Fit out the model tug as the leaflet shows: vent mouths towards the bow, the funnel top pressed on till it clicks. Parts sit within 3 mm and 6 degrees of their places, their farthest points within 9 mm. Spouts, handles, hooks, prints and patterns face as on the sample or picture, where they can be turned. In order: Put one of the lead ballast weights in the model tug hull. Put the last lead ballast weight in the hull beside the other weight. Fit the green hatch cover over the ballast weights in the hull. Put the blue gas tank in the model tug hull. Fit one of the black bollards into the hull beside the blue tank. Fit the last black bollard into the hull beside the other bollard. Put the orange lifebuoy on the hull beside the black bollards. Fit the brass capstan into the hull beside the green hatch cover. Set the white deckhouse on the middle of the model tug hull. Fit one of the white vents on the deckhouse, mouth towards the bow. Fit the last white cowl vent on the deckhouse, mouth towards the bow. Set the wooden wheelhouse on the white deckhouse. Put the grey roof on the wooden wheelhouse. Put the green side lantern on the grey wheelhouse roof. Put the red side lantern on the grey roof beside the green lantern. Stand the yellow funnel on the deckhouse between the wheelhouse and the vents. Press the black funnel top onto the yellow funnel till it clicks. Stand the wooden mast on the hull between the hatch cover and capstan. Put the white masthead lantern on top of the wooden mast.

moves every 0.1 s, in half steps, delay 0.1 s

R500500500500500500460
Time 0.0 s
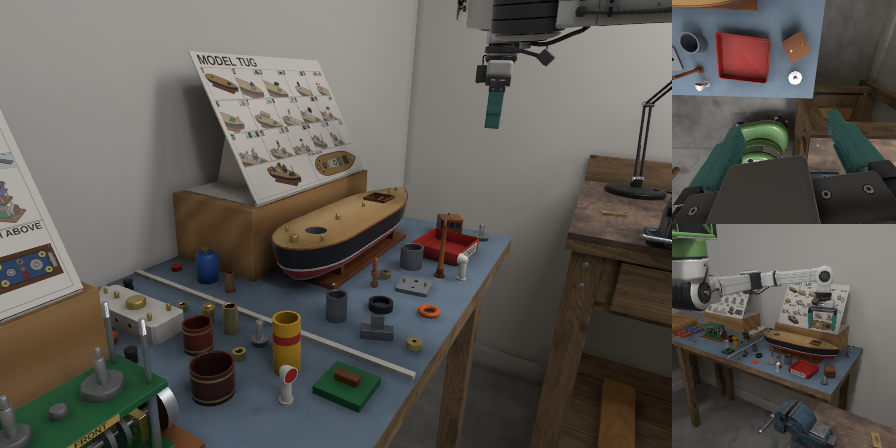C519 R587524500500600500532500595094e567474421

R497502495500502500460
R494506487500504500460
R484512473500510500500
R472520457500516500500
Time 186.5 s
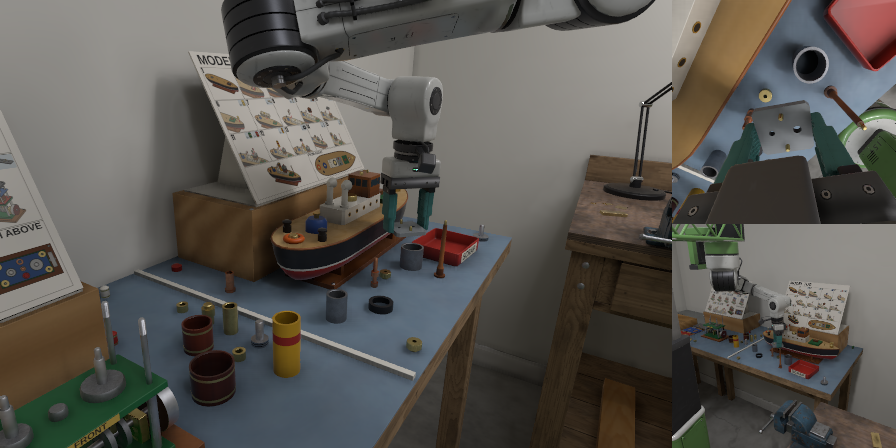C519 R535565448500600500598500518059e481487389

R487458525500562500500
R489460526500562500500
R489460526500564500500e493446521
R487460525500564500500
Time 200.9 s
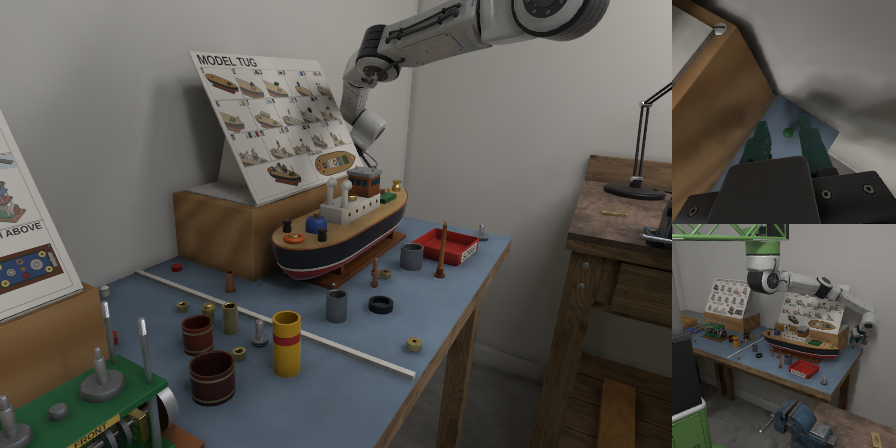C519 R491579567440579487479500598034e523486505

R500416500
R500406500
R498412499
R501428498
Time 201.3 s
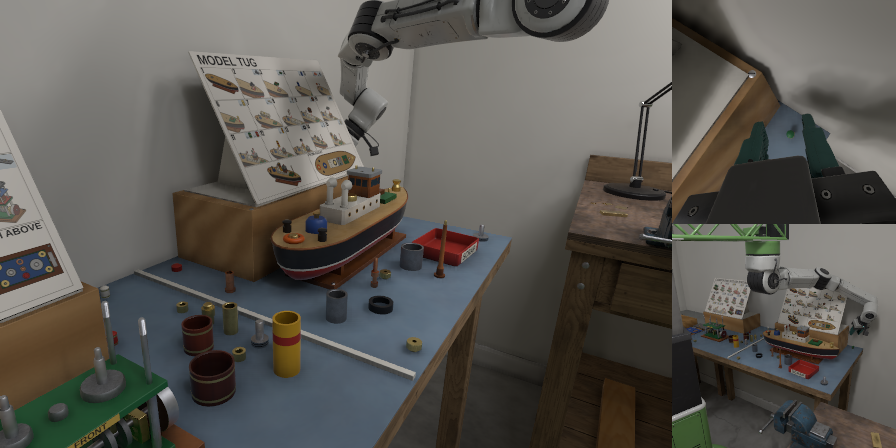C519 R491562567440579487479500598044e519473503

R500448500
R500468500
R500486500e502486501
hold
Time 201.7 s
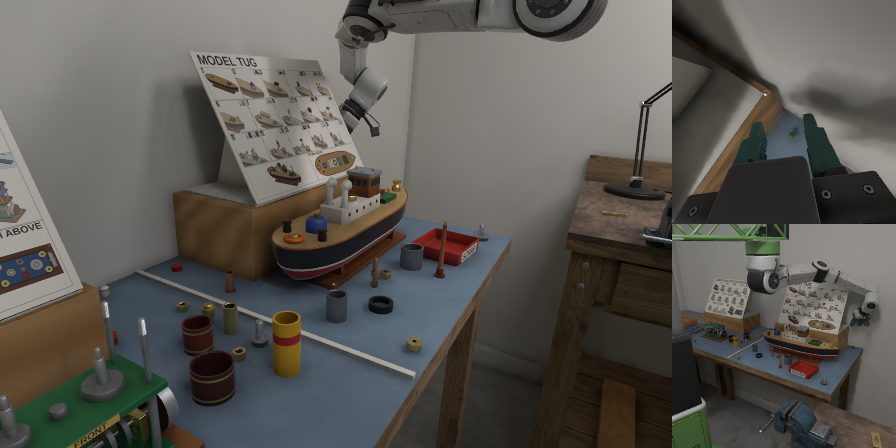C519 R490552567440579487479500598044e517468502

R500498500
hold
hold
B501499496
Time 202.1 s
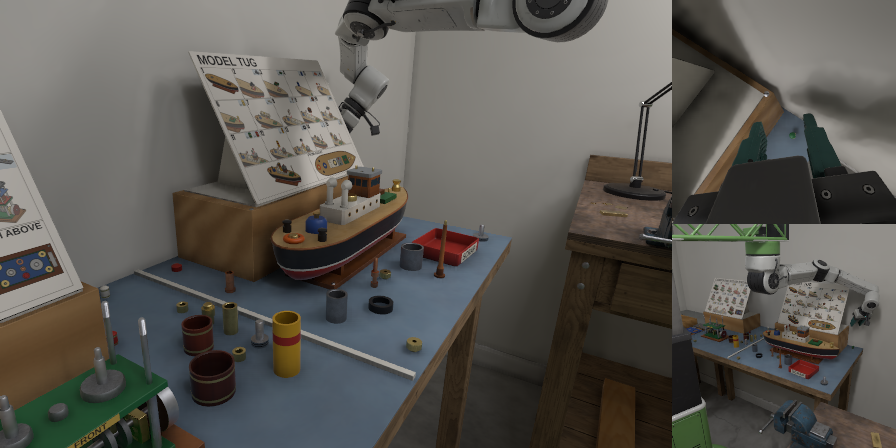C519 R490552567440579487479500598044e518468502

B504494484
B508488468
B511482454
B514478443
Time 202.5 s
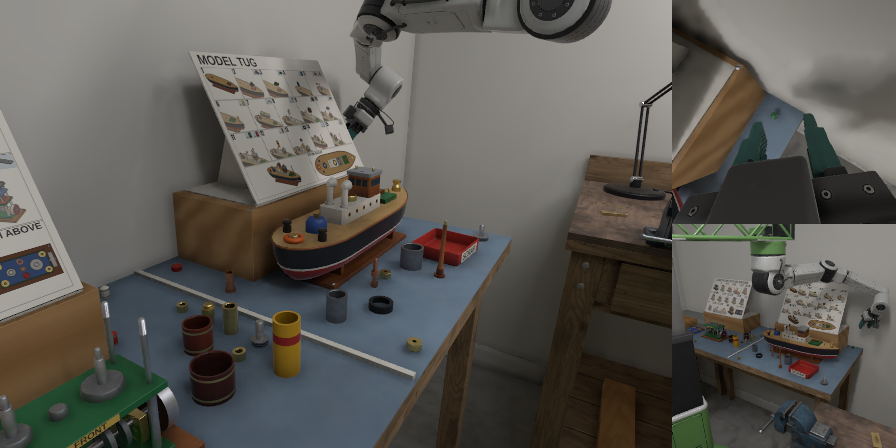C519 R510552585439579493488500599044e531468518

B516476436
B516475434
B515475436
R501498498 B513477442
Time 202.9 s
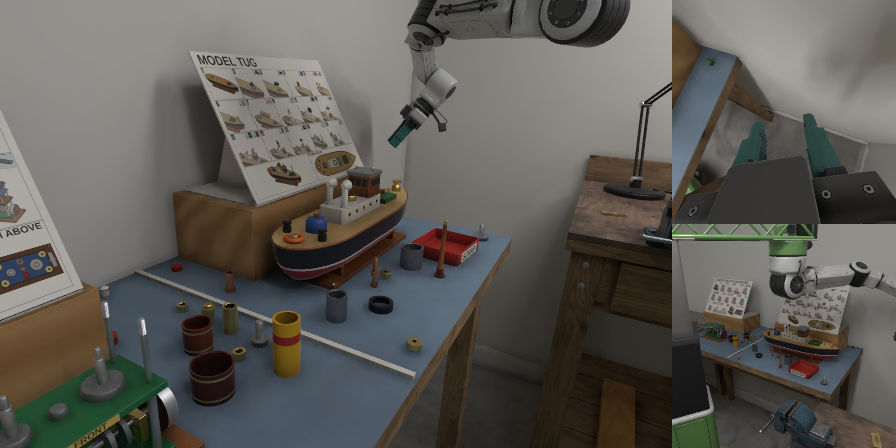C519 R559552618439579504508500600044e566468548

B511482452
B508488467
B504494484
hold
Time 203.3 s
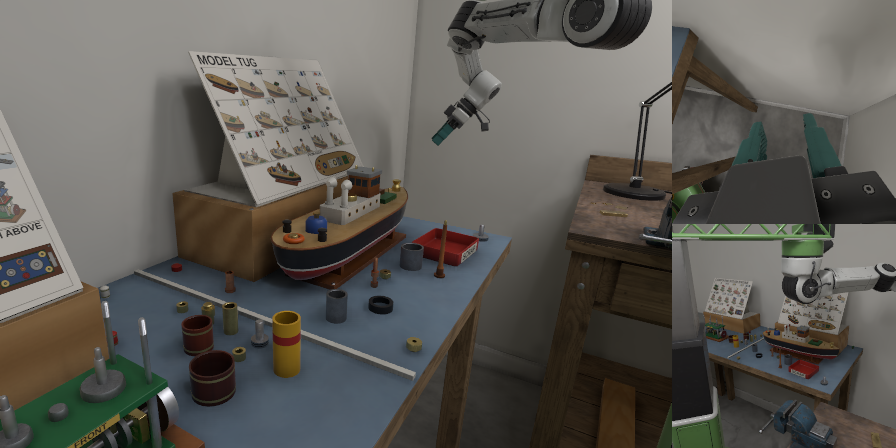C519 R587552631439579511518500598044e587468561

hold
hold
R493502496500498500500
R480504491500496500500
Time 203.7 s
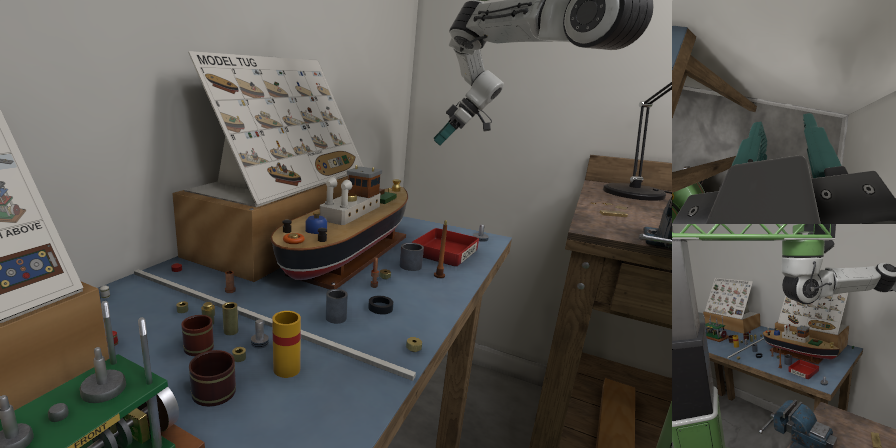C519 R587552631439579511517500598044e587468561

R461510483501492498500
R447514474499490497500
R427520465499486496500e453506478
R413524458499482496500e448506472
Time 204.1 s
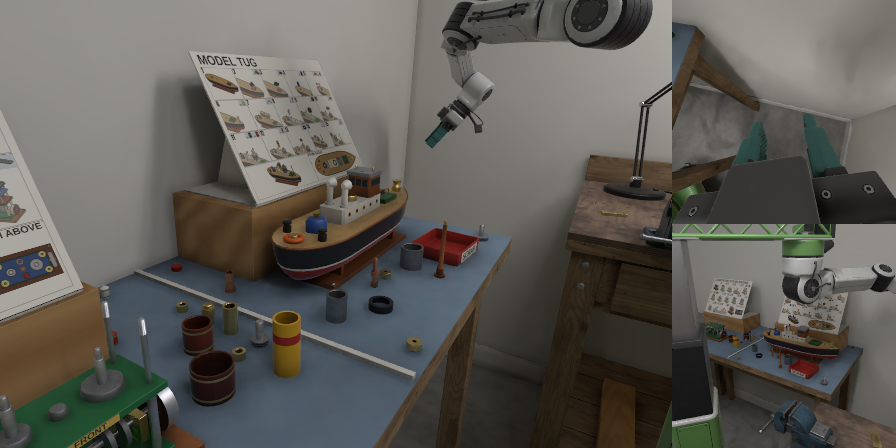C519 R576555626440580506510500599044e579469557

R405526456499480496500e446512467
R406528454499482496500e446514465
R406526454501482496500e449512464
R407526450501482496500e449516462
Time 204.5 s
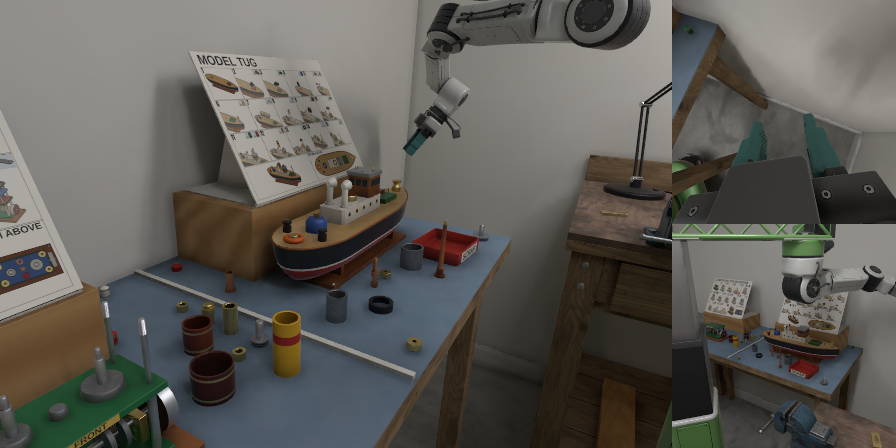C519 R556561617442582498496500600044e568471550

R410526449499480496500e454516461
R411526445499480496500e454518460
R413526444501482496500e455518458
R414526442502482494500e457518458
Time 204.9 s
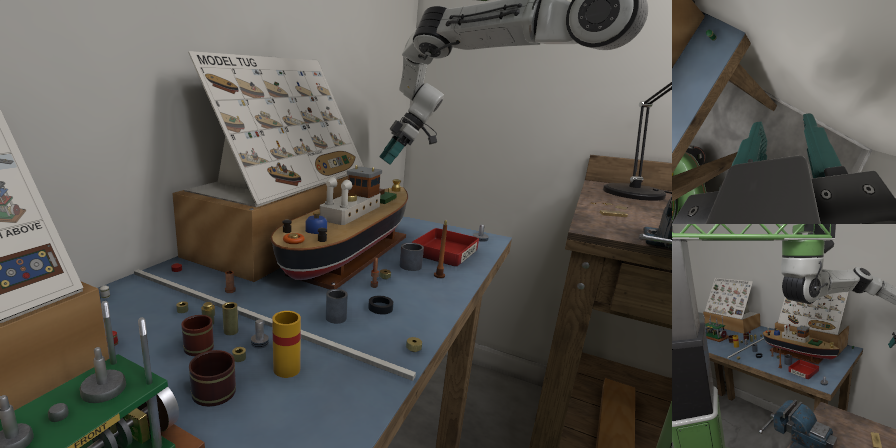C519 R537567605446583490483500598044e558475541

R415526440502480494500e461516458
R416528436501480496500e464518456
R419526433501482496500e465516454
R422526432501482496500e466518451
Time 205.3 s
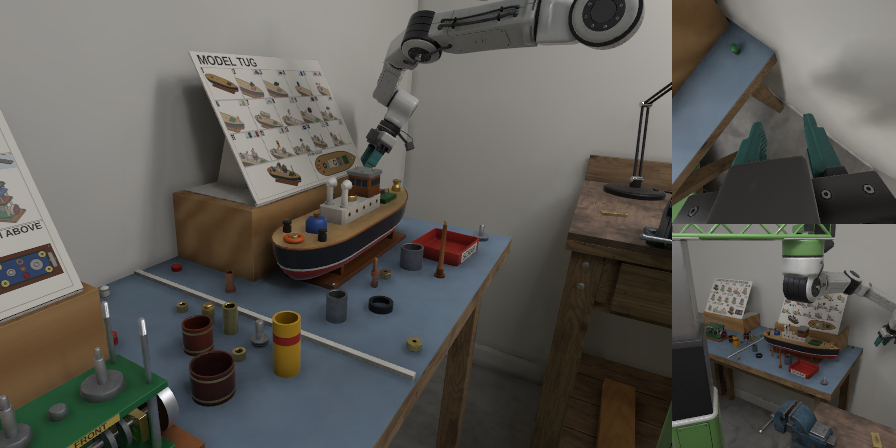C519 R519573592451585484469500595044e550478532

R424526430501480496500e470522452
R425526429501480496500e473522455
R425526427501482496500e475520454
R428526430503482497500e478522457
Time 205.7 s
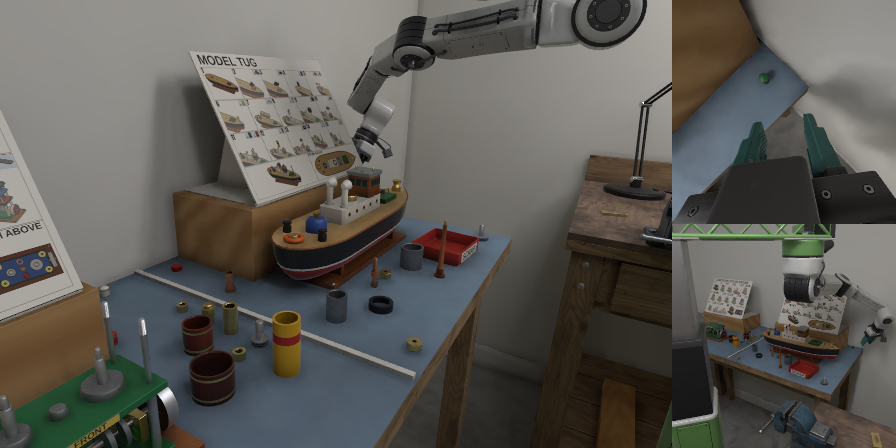C519 R503578577456587478456500590044e544483522

R438520439503484497500e483520463
R451518452501488496500e490518478
R465512467501492498500e495514484
R478506478500494500500e497508491
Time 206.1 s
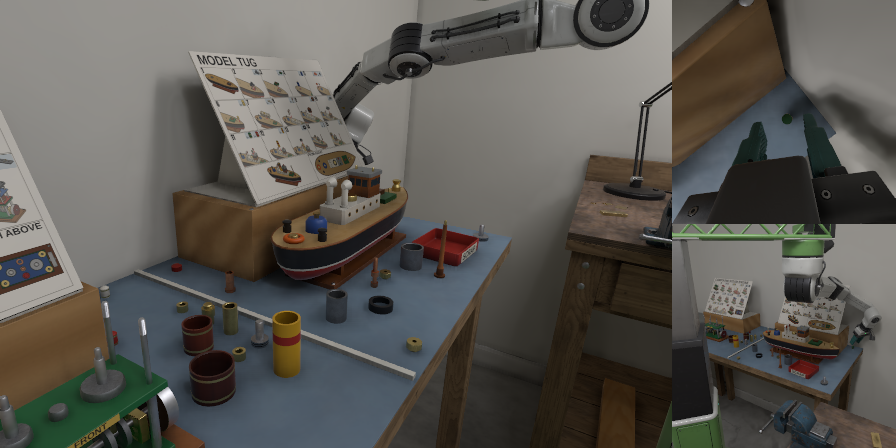C519 R492582567460588475448500585044e542487516

hold
R499500497
hold
hold
R501506503
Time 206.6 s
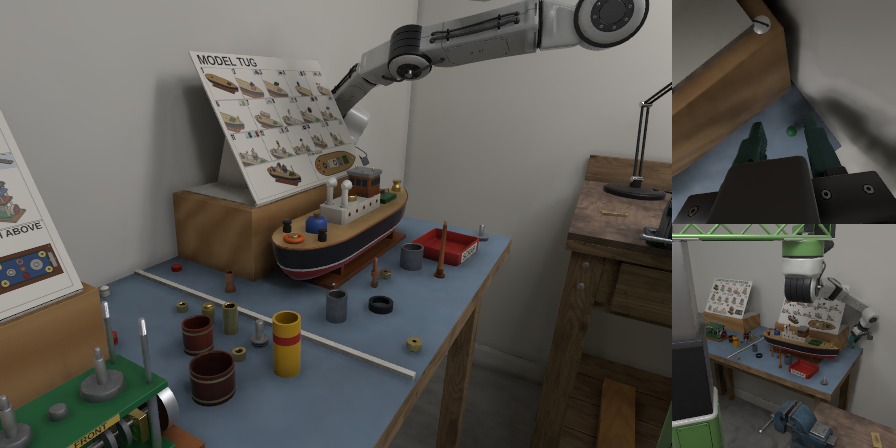C519 R491583565460588475446500584044e542487516

R503516505
R504528506
R503534503502500501500
R502532501
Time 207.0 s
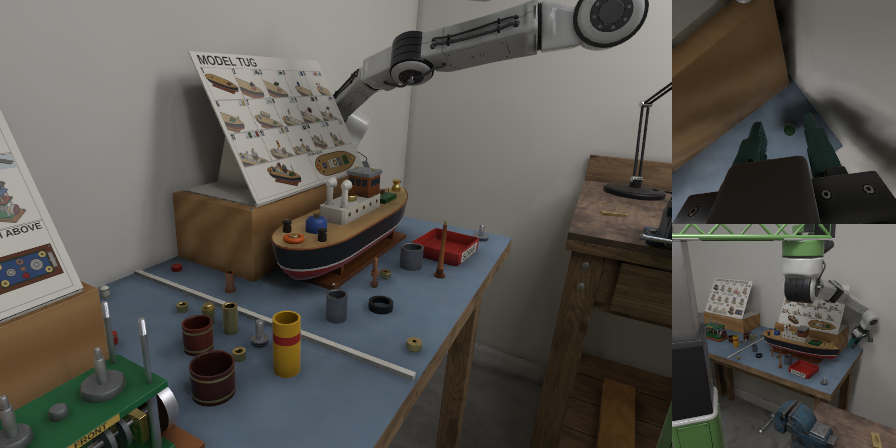C519 R491588566460588475446500584044e544492518

R500522500
R500510500
R500502500
hold
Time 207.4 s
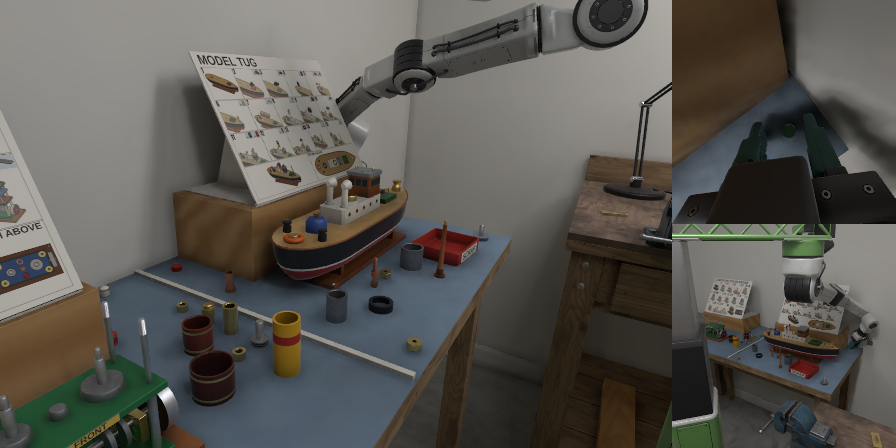C519 R491591566460588475446500584044e545494518

R500500500500500500493
hold
R500500500500500500493
hold
R500498500500500500493
R501498498500500500493
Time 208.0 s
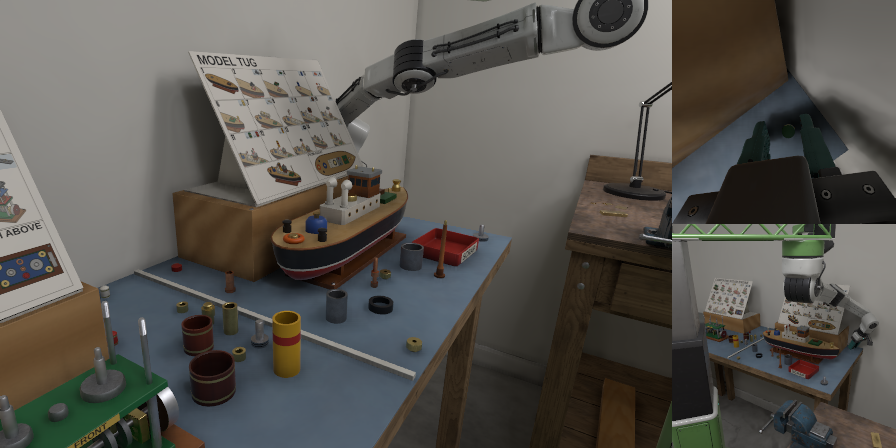C519 R491591566460588475446500584037e545494518

hold
R500500500500500500493
hold
R502500501500500500493
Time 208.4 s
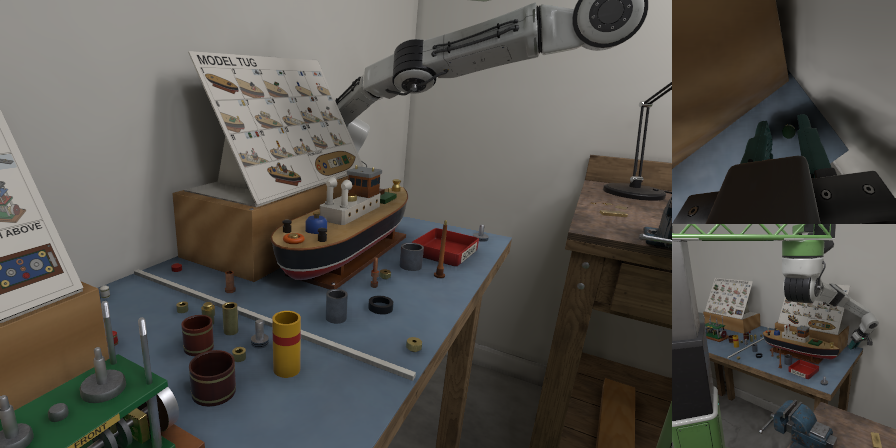C519 R491591566460588475446500584030e545494518

hold
R500498500500500500493
hold
R500498500500500500493
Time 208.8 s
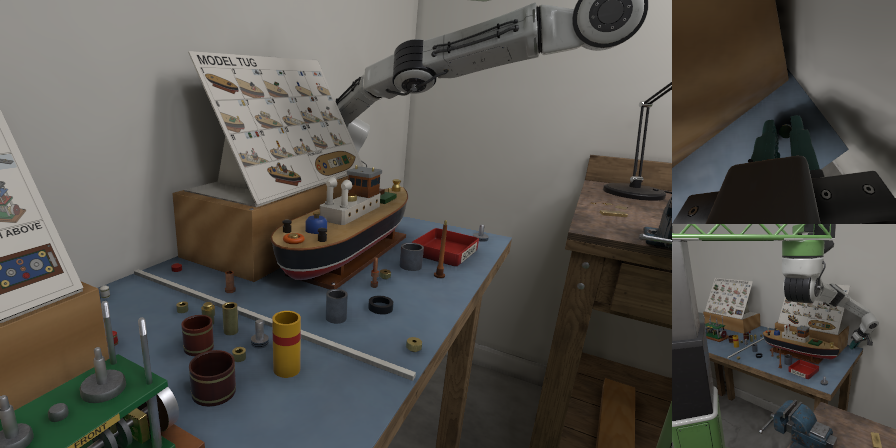C519 R491591566460588475446500584018e545494518

hold
R501500498500500500495
hold
R500500500500500500495
hold
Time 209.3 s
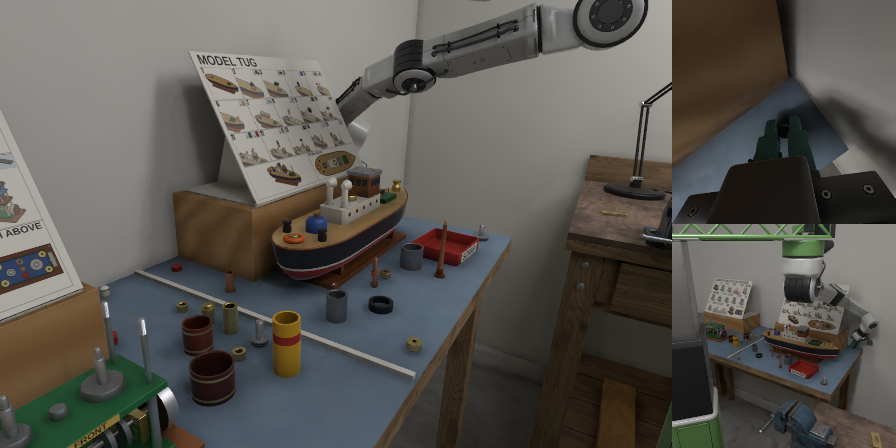C519 R491591566460588475446500584013e545494518

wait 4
R500500500
hold
hold
R502492501
R507482498
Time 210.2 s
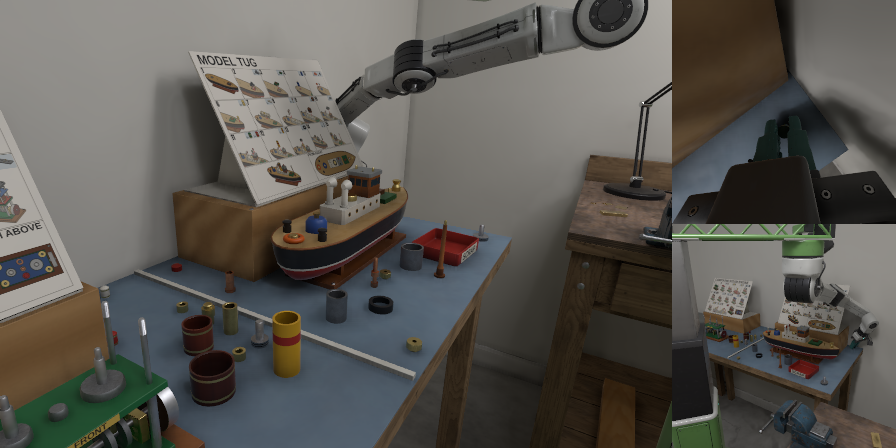C519 R492591566460588475446500584013e545494518

R524474491
R547474484
R571478475
R590482471
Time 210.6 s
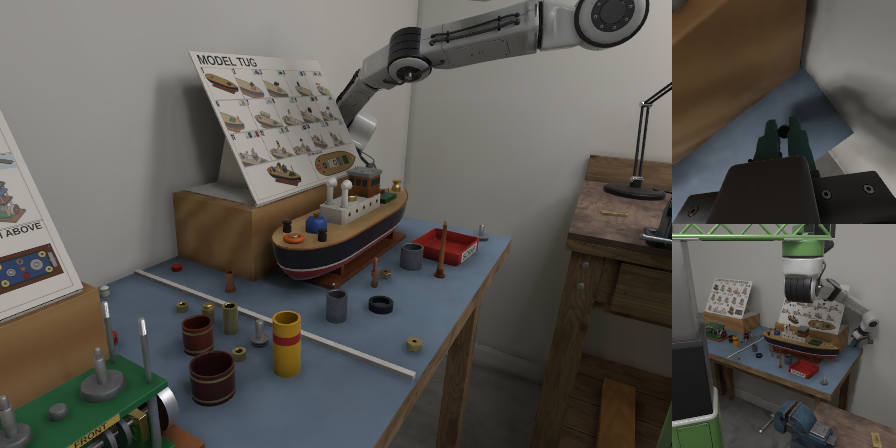C519 R501586563460588475447499585013e540486512

R599484468e480472464
R601486468e484494459
R600488466e487504462
R601490464e490514465
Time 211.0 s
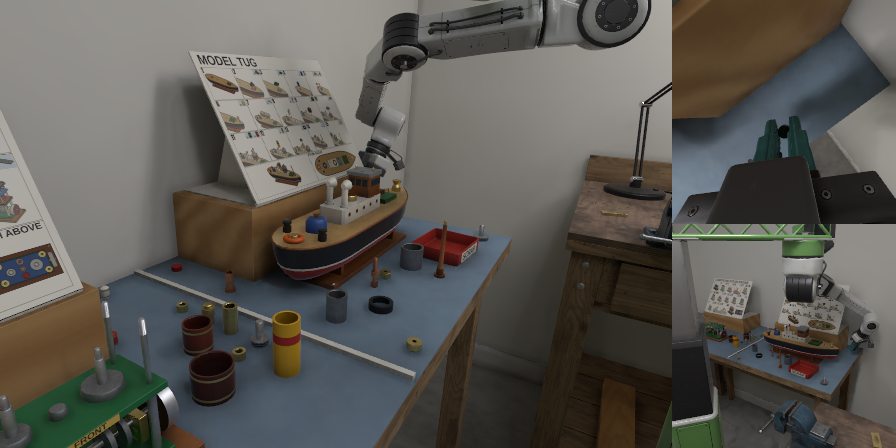C519 R521583557460588476447499585013e536483504

R597490461e493514470
R595488456e494502479
R591488448
R585488440
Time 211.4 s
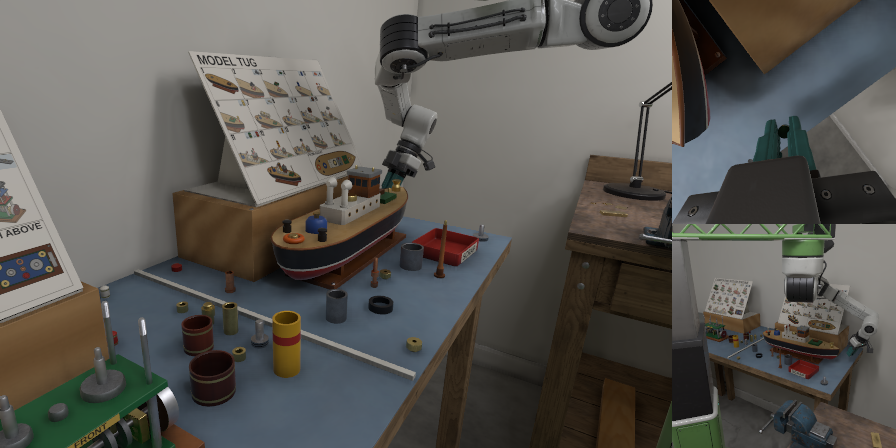C519 R542580547460588476447499585013e535484499

R573490425e492512460
R562490415e492522442
R544496407e492524428
R528506408498500499500e496532417
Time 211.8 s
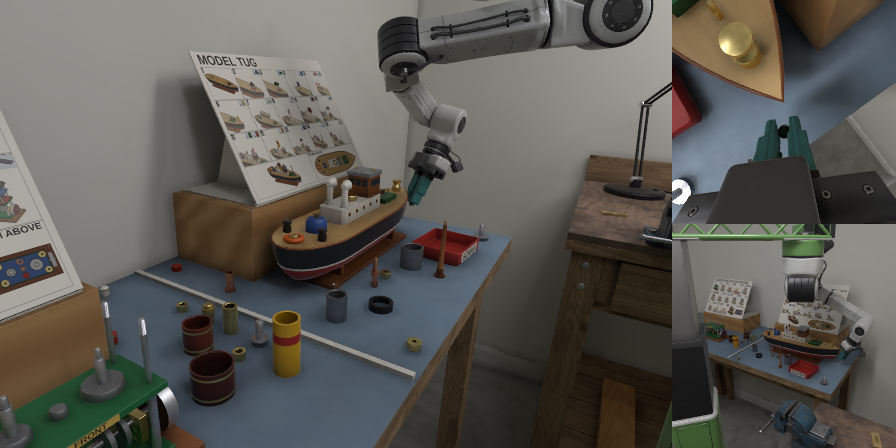C519 R555579530460588476447499585013e533487487

R515526429e501536433
R509542454e509546454
R503540478e511546468
R501528492e511538478
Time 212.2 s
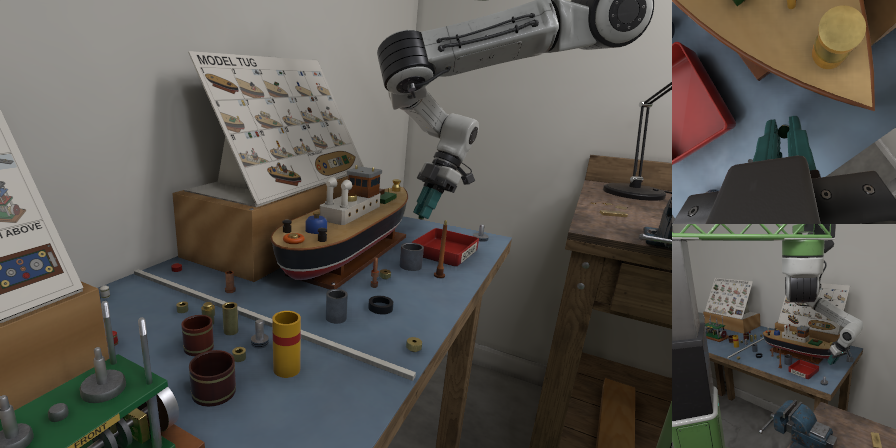C519 R557586519460588475447500585013e534496476

R500514500
hold
hold
hold
B497498500
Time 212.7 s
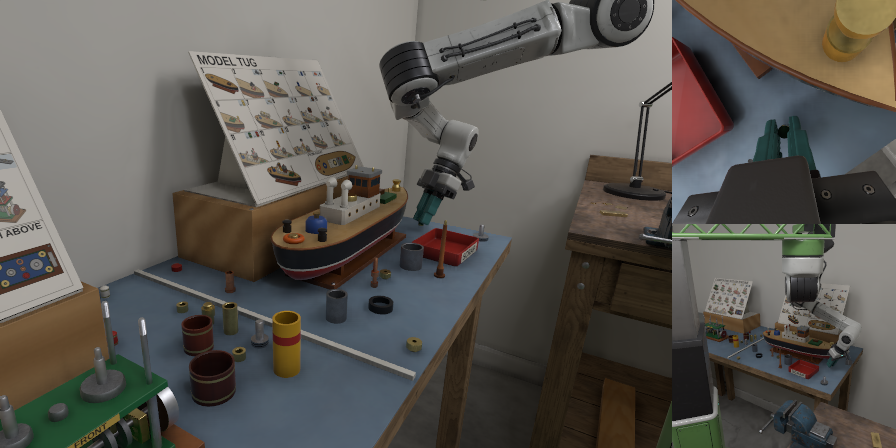C519 R557587519460588475447500585013e535498475

B488492500
B479485500
B477482500
B482486500
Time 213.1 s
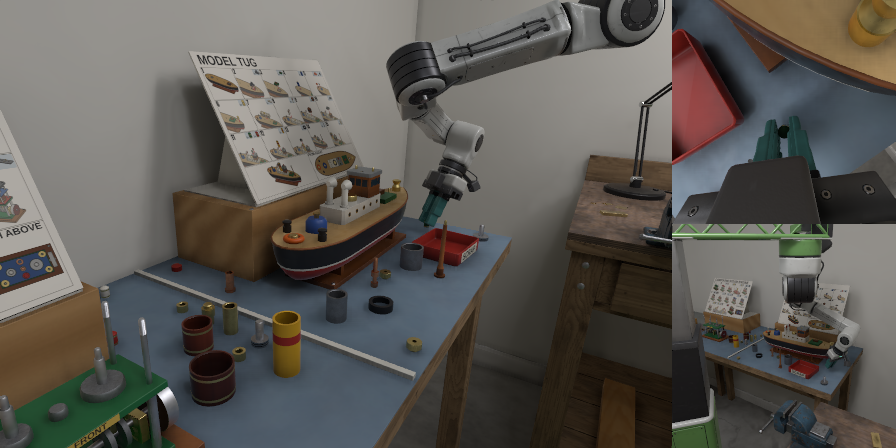C519 R563587515460588475447500585013e543498469

hold
hold
hold
hold
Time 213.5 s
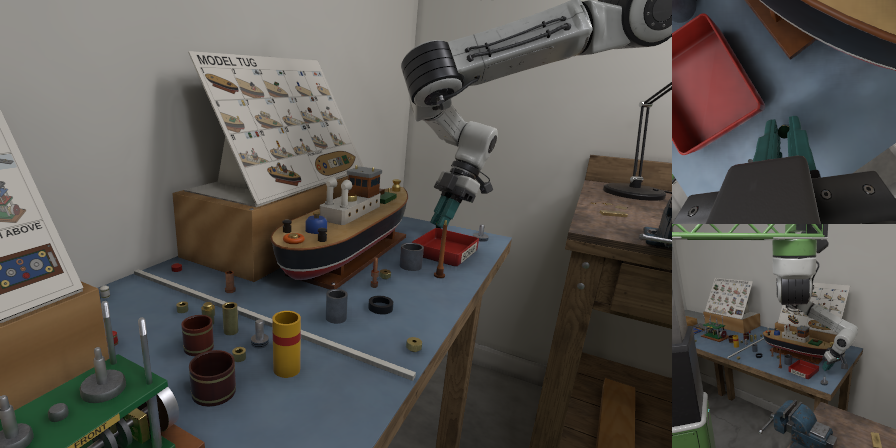C519 R566588513460588475447500585013e545498468

hold
hold
R500504500
R500508500
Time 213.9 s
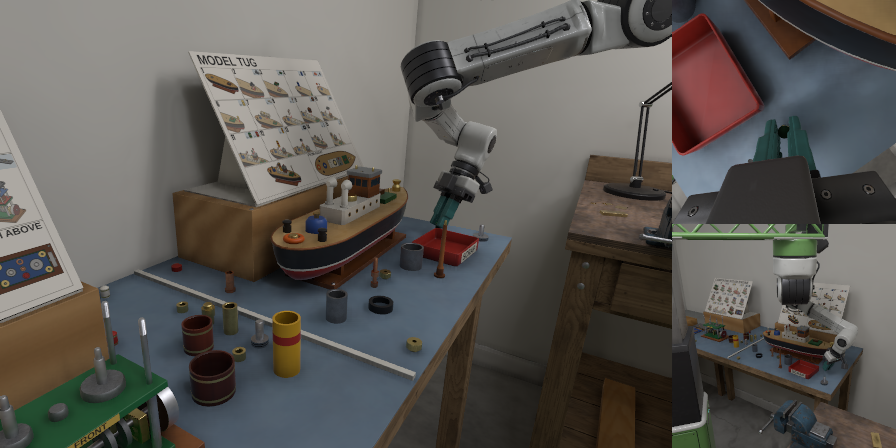C519 R566587512460588475447500585013e545499468

R502512501
R502514501
R502512501
R502510501500500500520
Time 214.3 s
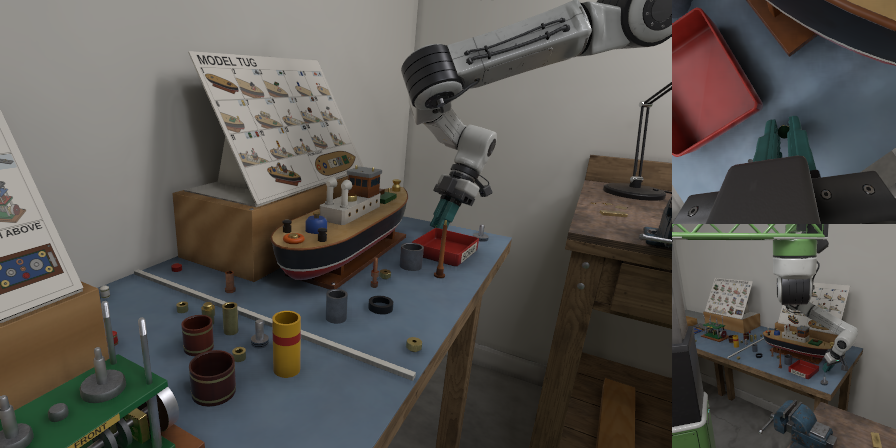C519 R566590512460588475447500585013e545500468

hold
R500502500
hold
hold
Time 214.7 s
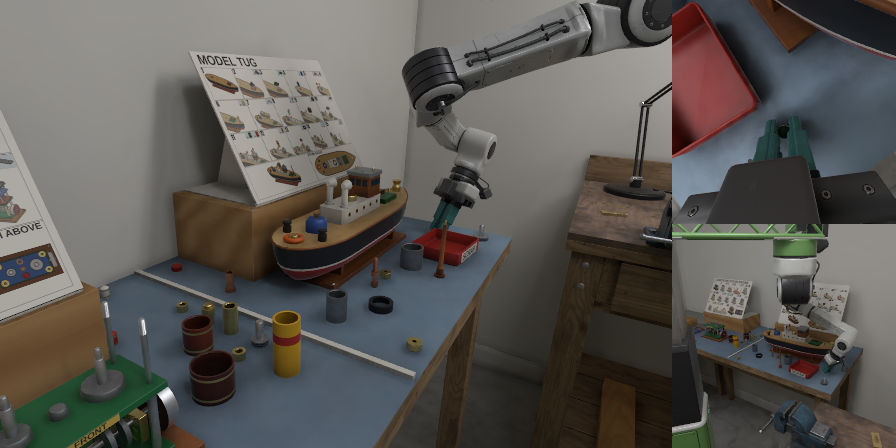C519 R567591513460588475447500585019e546501469

hold
hold
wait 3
R500492500
R500482500
